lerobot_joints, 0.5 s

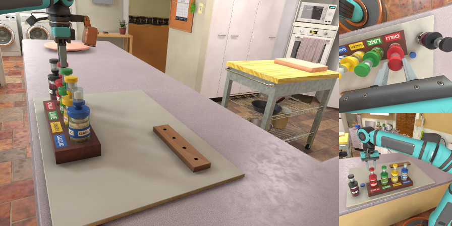R joints -50 -8 92 0 96 46, 388 384 213, 0 0 -100, -7 100 0, 35. Camera 345 -563 432, 42 82 -40, 90 -42 9
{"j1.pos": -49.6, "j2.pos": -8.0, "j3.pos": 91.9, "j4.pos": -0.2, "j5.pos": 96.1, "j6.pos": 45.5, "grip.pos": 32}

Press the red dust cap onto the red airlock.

{"j1.pos": -49.7, "j2.pos": -8.1, "j3.pos": 91.7, "j4.pos": -0.1, "j5.pos": 96.2, "j6.pos": 45.5, "grip.pos": 0}
